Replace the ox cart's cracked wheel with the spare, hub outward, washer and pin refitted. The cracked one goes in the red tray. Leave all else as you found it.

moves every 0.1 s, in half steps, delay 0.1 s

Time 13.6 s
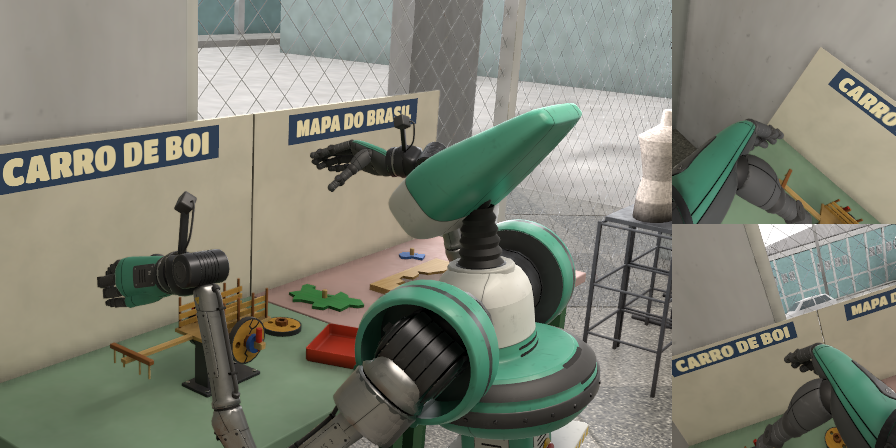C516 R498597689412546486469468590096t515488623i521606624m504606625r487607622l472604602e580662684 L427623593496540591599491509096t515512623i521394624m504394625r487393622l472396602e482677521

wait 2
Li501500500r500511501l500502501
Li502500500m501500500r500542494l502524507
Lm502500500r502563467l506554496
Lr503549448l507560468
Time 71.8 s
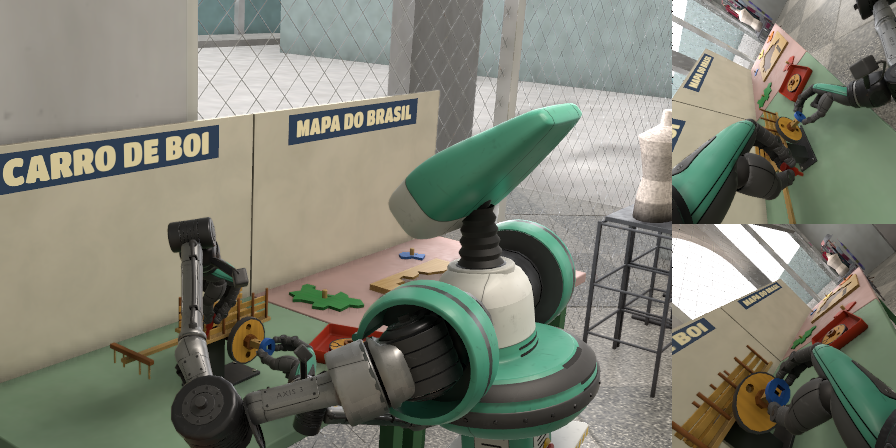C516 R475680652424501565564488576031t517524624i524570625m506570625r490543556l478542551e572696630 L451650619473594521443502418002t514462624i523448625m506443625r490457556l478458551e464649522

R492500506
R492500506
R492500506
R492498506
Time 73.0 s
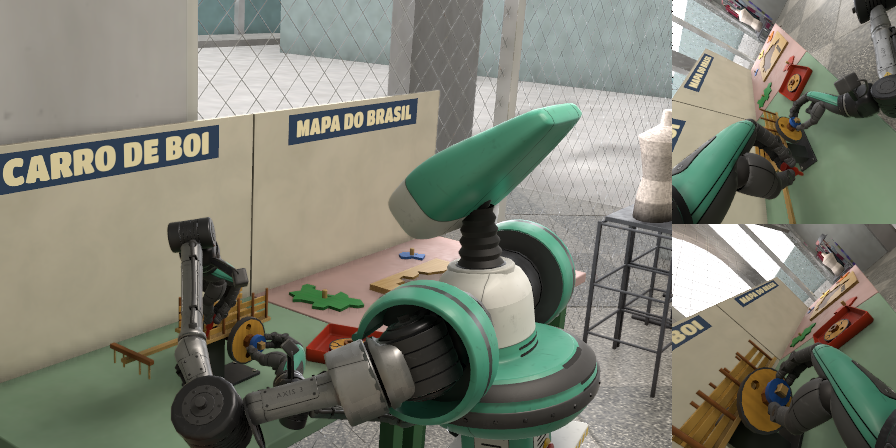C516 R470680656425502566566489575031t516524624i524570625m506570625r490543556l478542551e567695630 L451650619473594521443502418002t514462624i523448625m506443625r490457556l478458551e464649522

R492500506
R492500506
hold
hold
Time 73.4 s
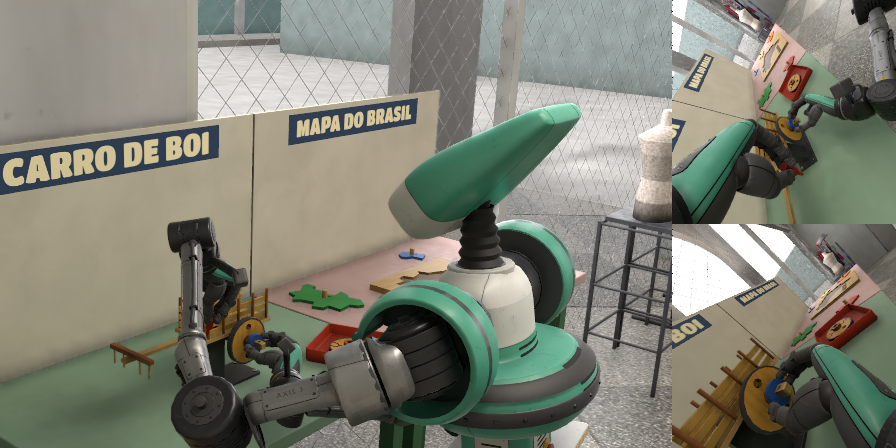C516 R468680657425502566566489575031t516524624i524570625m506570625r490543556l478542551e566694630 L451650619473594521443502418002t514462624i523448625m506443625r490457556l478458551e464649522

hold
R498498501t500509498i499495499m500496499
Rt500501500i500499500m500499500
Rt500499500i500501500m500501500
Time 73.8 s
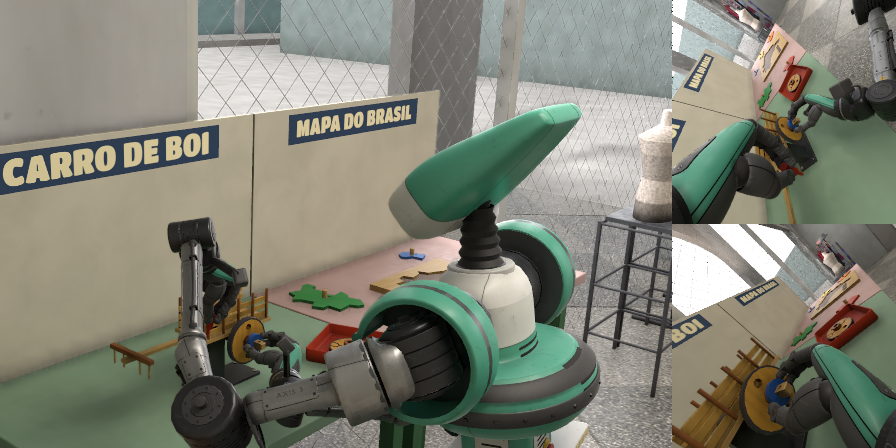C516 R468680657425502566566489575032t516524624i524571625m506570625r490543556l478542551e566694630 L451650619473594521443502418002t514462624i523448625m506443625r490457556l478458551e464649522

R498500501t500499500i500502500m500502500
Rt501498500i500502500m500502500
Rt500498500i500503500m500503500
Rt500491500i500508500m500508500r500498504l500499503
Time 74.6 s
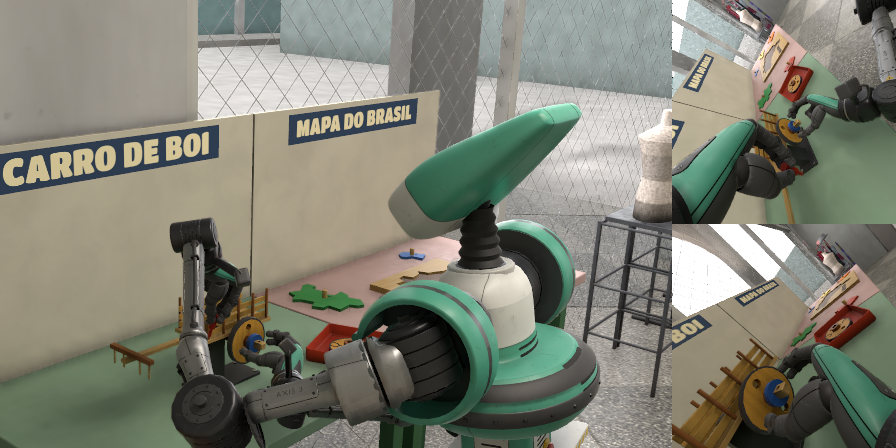C516 R470680655425502566566489575059t515510624i524584625m506584625r490541563l478539556e568695630 L453651623475594521443503418002t514462624i523448625m506443625r490457556l478458551e464649525

R544498468r500500502l500500502 L538514578501502489500
R553498463r500500502 L545516590500502487500
R548498464e533506498 L548518596500502487500t501486495i500501500
R536498474r500499501l501500501 L549518597501502489500t501484494i500502499m499512494
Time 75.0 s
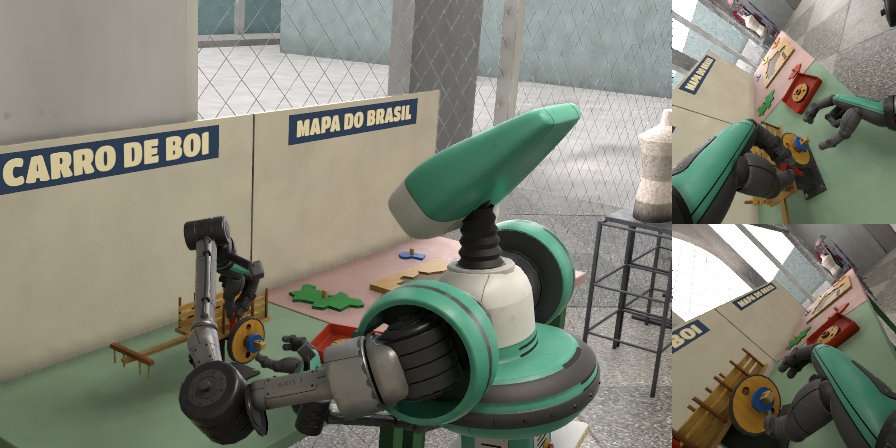C516 R479680649425502566566489575060t515509624i524584625m506584625r490541565l478539558e573696628 L461654638483596521442507419002t514462624i523448625m506443625r490457556l478458551e465650536

R520498486 L544520589502502487500t501482493i500503499m499513494
L538526575501502489500t501481492m499514493
L523530549502502493500t500482493i499503499
L511532522
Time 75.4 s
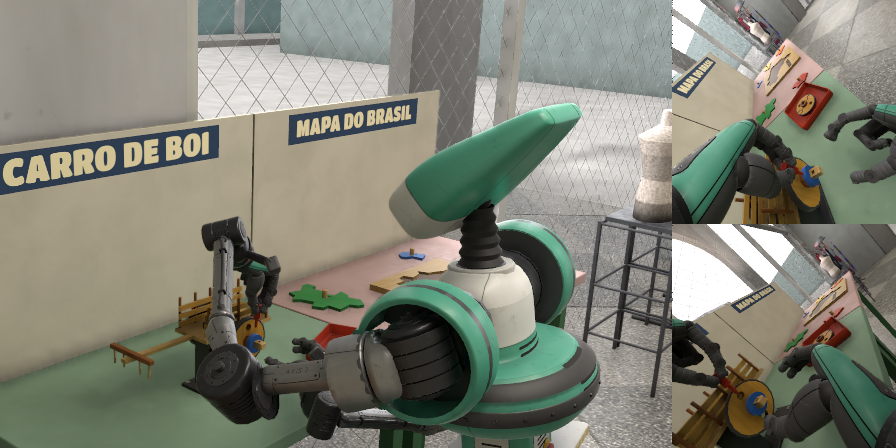C516 R482679647425502566566489575060t515509624i524584625m506584625r490540566l479539559e577697628 L470660655491597521441512420000t516461624i524448625m504443625r490457556l478458551e470650553

L502522506t499484494m501512494
Lt498489496i499502499m501510495
hold
hold
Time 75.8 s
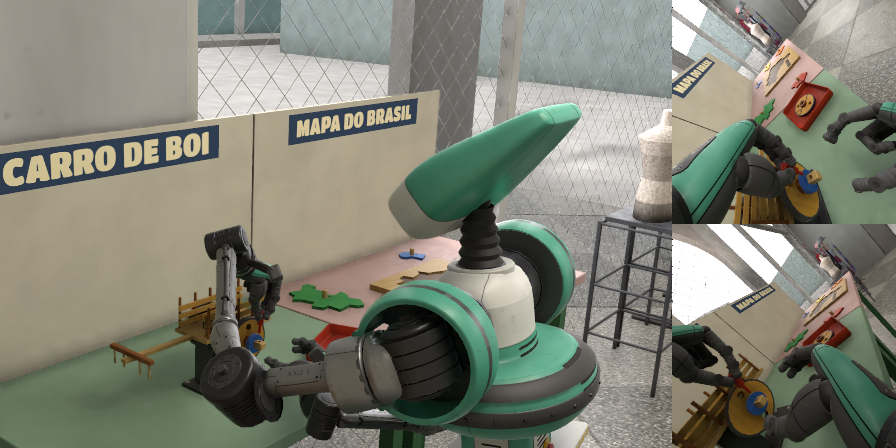C516 R482679647425502566566489575060t515509624i524584625m506584625r490540566l479539559e577697628 L470663656491597522442513420001t516461624i524447625m505443625r490457556l478458551e470652552

L499504498496500495500
L496508498494500492500
L494510500492500491500
L496512501491500492500
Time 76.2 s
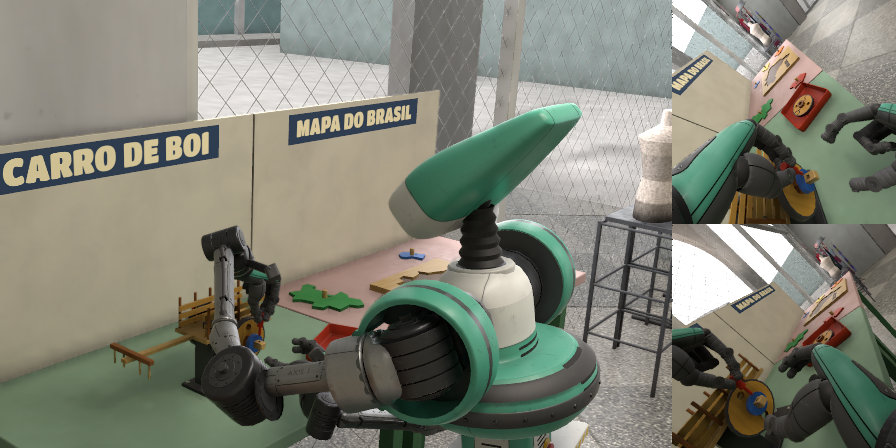C516 R482679647425502566566489575060t515509624i524584625m506584625r490540566l479539559e577697628 L470664656495598518442512419001t516461624i524447625m505443625r490457556l478458551e470651554

L498512501
L500512500
L499512498t497488496
L500510500
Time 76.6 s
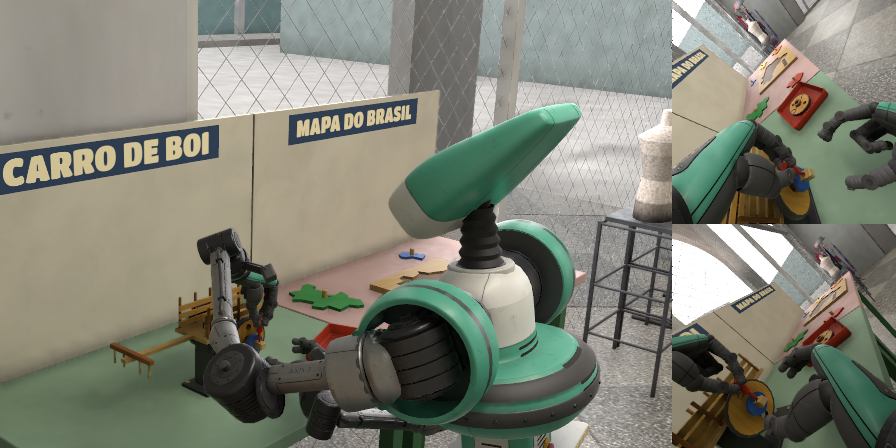C516 R482679647425502566566489575060t515509624i524584625m506584625r490540566l479539559e577697628 L470667656497599516442511419001t516461624i524447625m505443625r490457556l478458551e471651554

L500506500
hold
L500502500499500498500t497487495m500511495
Lt497485494i499503499m500512494
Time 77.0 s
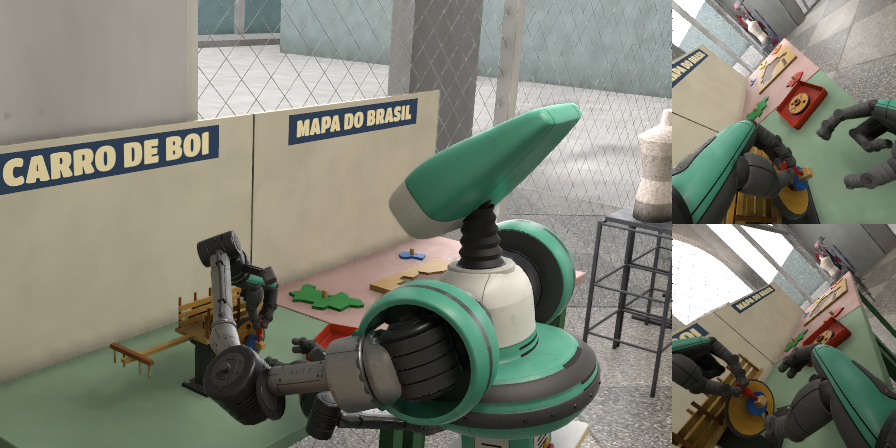C516 R482679647425502566566489575060t515509624i524584625m506584625r490540566l479539559e577697628 L470667656497599516442511419001t515461624i524448625m505443625r490457556l478458551e471652554

Lt498483493m500513494
Li499504498m500513493
L500506500t498483493
L499512498
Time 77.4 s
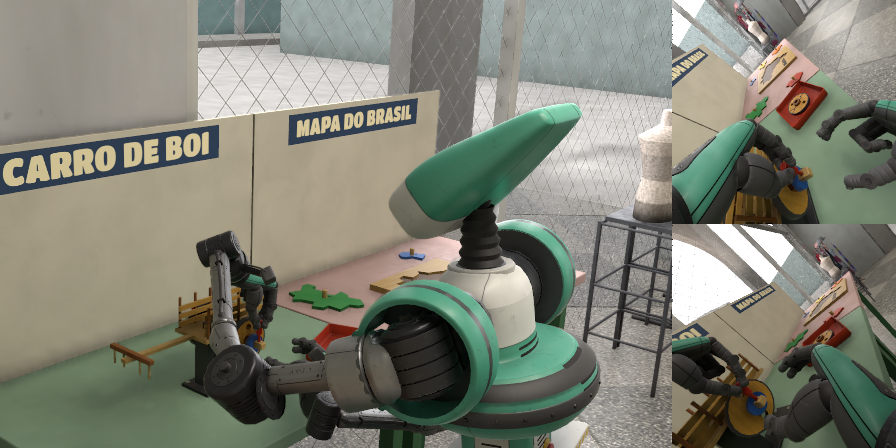C516 R482679647425502566566489575060t515509624i524584625m506584625r490540566l479539559e577697628 L470667656498599515442511419000t515461624i524448625m505443625r490457556l478458551e471651555

L499518498
L497520500
L497522500
L499524498
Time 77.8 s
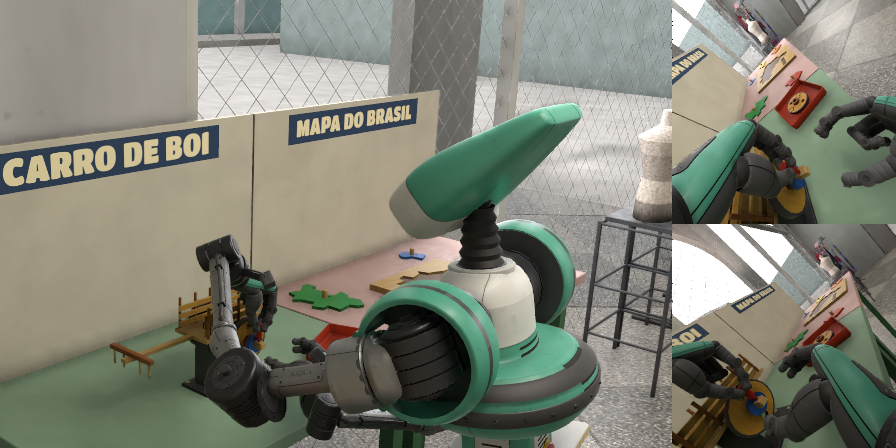C516 R482679647425502566566489575060t515509624i524584625m506584625r490540566l479539559e577697628 L469670656498599516442512419000t515461624i524448624m505443625r490457556l478458551e471652554

L500524500
L500522500
hold
L499514498
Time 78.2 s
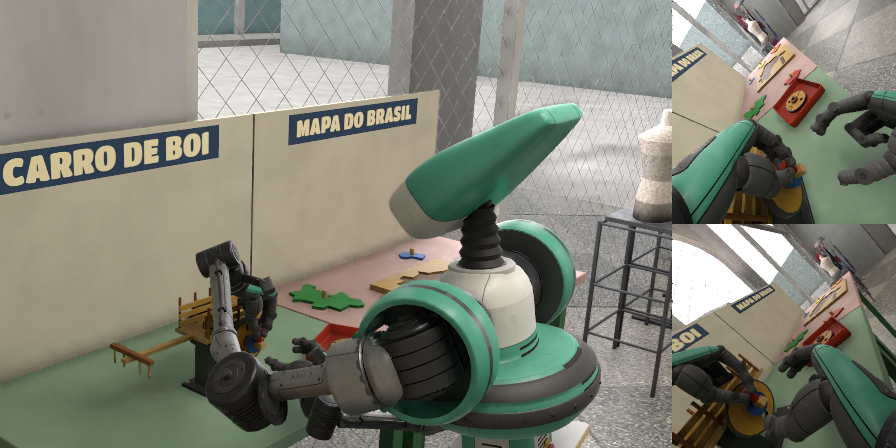C516 R482679647425501566566489575060t515509624i524584625m506584625r490540566l479539559e577697628 L469672656498599516442512419000t515460624i524448624m504443625r490457556l478458551e472654554

Lt497484493i499503499m501513494
hold
Lt497488496m500510496
L499508498t499496499i500501500m499504499
L499502498t500501500i500500499m499500500
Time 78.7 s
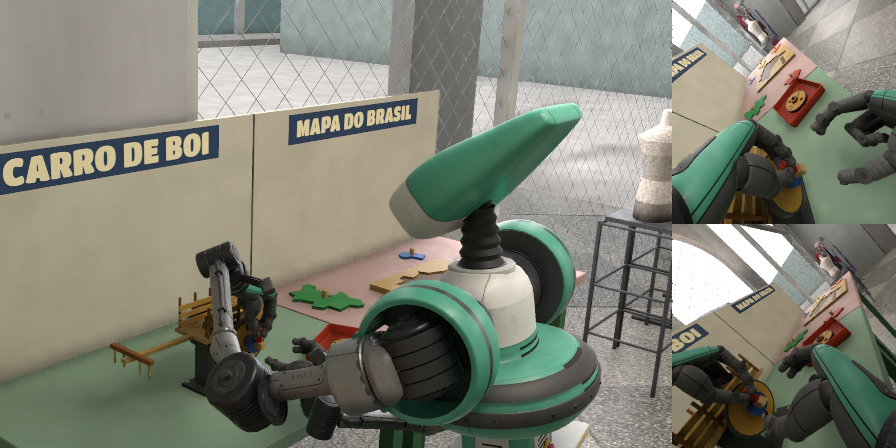C516 R482679647425502566566489575060t515509624i524584625m506584625r490540566l479539559e577697628 L469672656498599516442512419000t515460624i524448625m505442625r490457556l478458551e472654553

Lt500501500i500499500m500499500
L498502501t500502500i500498500m500499499
Lt500503500i500498500m500499499
Lt500507500i501492500m500495500r500501501l500501501
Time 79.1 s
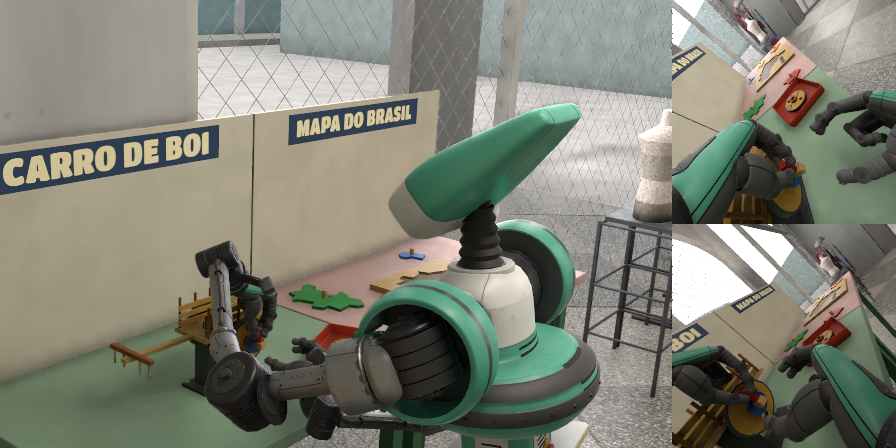C516 R482679647425502566566489575060t515509624i524584625m506584625r490540566l479539559e577697628 L469672656498599515442511419004t515462624i524446625m504439625r490457556l478458551e472654554

Lt500512500i499485500m501488500r500501502l501503503
Lt500516501i500479500m502483500r500502506l500501504
Li499486500m502490500r500501504l500501503
L502492499i500495500m501498500r500501506l501500505
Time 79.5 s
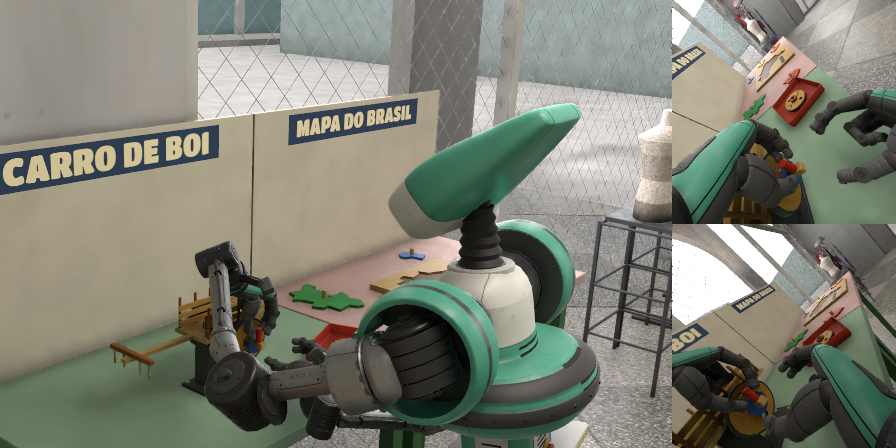C516 R482679647425502566566489575060t515509624i524584625m506584625r490540566l479539559e577697628 L469672656498599515442511419029t515474624i524431625m505428625r490458559l478460553e472654554

L502482499i500500501r500501505l501501504
L504466499i500501501l501500504
L510454497l500500502
L516442491
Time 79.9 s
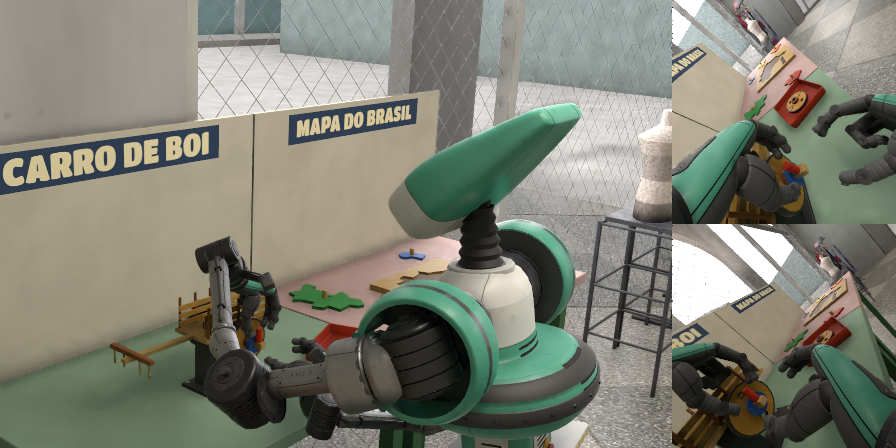C516 R482679647425502566566489575060t515509624i524584625m506584625r490540566l479539559e577697628 L470668656498599515442511419040t515480625i524425625m506425625r490460565l479461559e471652554

L519436489e487474498
L518440490e489474499
L515458493e494482500
L509476498
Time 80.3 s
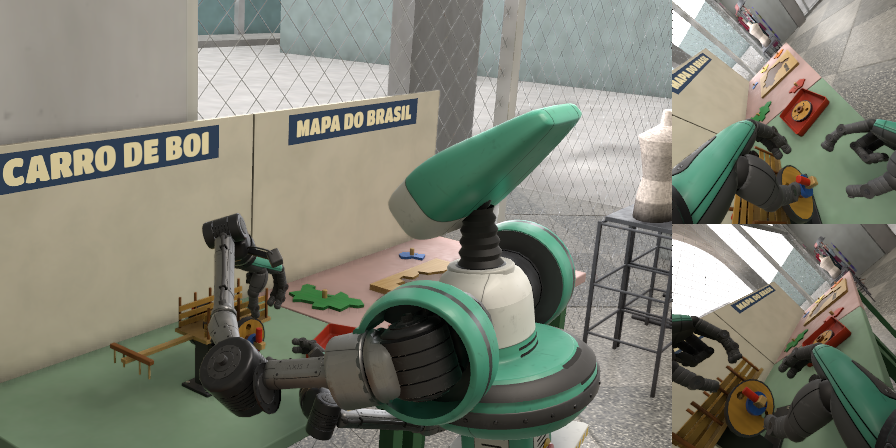C516 R482679647425502566566489575060t515509624i524584625m506584625r490540566l479539559e576697628 L473656653498599515442511419040t515480625i524426626m506425625r490460566l479461559e469647554

L504492499
hold
hold
hold
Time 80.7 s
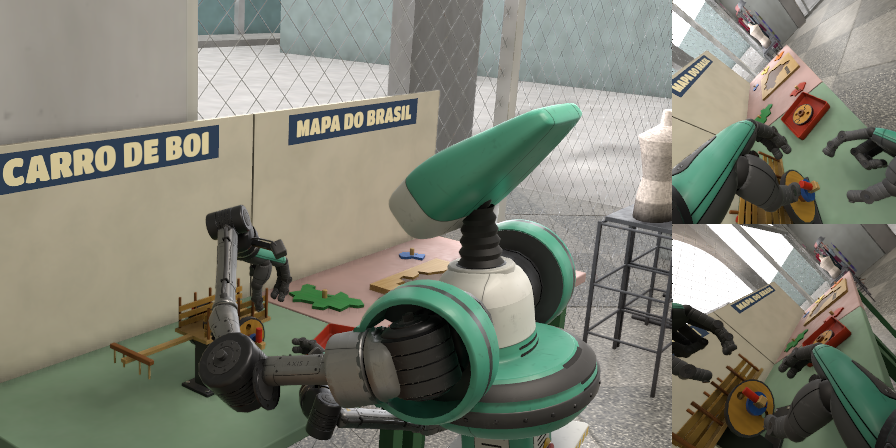C516 R482679647425502566566489575060t515509624i524584625m506584625r490540566l479539559e577697628 L474654653498599515442511419040t515480625i524426626m506425625r490460566l479461559e469647554

hold
hold
hold
hold
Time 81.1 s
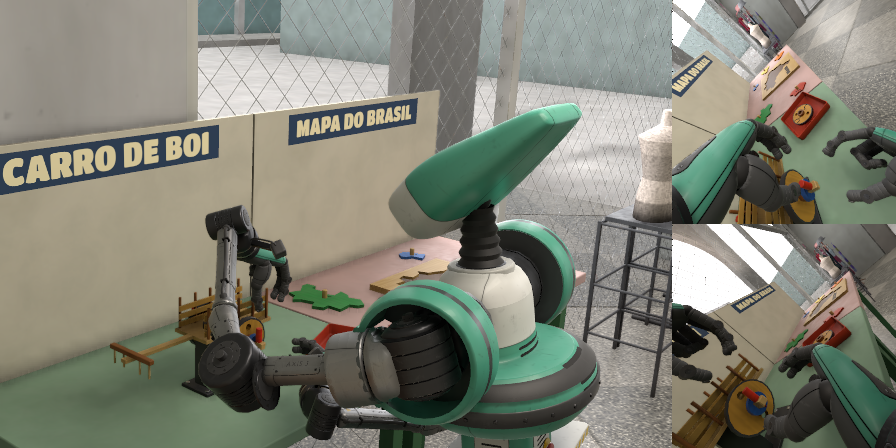C516 R482679647425502566566489575060t515509624i524584625m506584625r490540566l479539559e577697628 L474654653498599515442511419040t515480625i524426626m506425625r490460566l479461559e469647554

hold
hold
hold
hold
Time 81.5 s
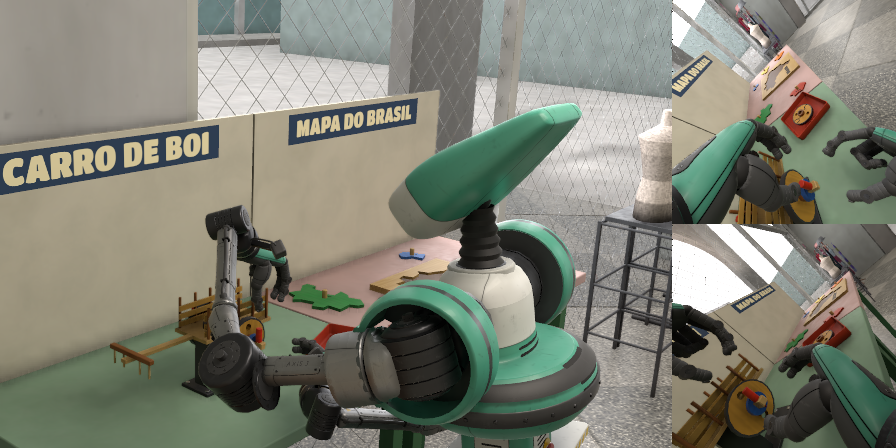C516 R482679647425502566566489575060t515509624i524584625m506584625r490540566l479539559e577697628 L474654653498599515442511419040t515480625i524426626m506425625r490460566l479461559e469647554

done
